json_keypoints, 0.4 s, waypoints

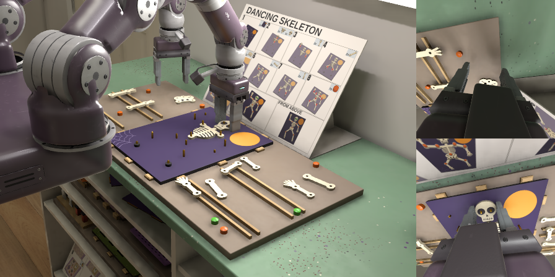R 540 3 38, 0 0 -100, 0 -100 0, 47. L 560 288 58, -1 0 -100, 94 -34 -1, 71. Base. Camera -231 -925 610, 54 71 -46, 80 -60 2
{"right": {"points": [539.3, 3.6, 158.2, 539.5, 36.6, 38.1, 539.7, -30.0, 38.2]}, "left": {"points": [560.5, 287.9, 177.7, 602.4, 272.5, 57.4, 516.7, 303.1, 58.0]}, "base": [0.0, 0.0, 0.000]}

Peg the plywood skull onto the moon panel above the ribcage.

{"right": {"points": [539.2, 3.8, 159.1, 539.3, 44.0, 38.9, 539.4, -37.6, 39.3]}, "left": {"points": [560.7, 287.7, 177.7, 602.6, 272.5, 57.3, 516.9, 303.1, 58.0]}, "base": [-0.1, 0.1, 0.000]}
